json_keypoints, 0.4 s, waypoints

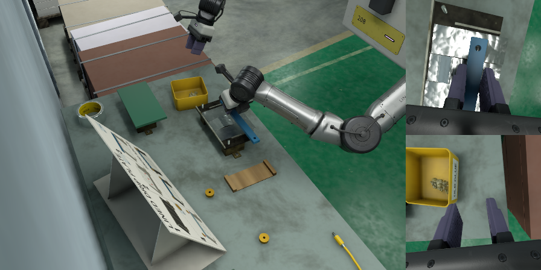R 555 -374 1001, 46 8 -88, 3 -100 -8, 36. L 567 -56 975, 0 -47 -88, -100 -2 1, 21. Base. Camera 1030 737 1806, -29 -63 -72, -90 43 -1
{"right": {"points": [499.1, -384.4, 1106.5, 553.6, -346.3, 1002.7, 555.4, -402.1, 998.3]}, "left": {"points": [566.3, 0.1, 1081.3, 546.3, -56.6, 975.5, 587.4, -55.6, 975.2]}, "base": [0.0, 0.0, 0.000]}

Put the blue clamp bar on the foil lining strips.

{"right": {"points": [499.4, -384.2, 1106.3, 554.2, -346.4, 1002.6, 555.6, -402.2, 998.1]}, "left": {"points": [615.8, -43.7, 1076.8, 606.8, -99.9, 970.7, 626.8, -99.5, 970.6]}, "base": [-0.7, 0.0, 0.000]}
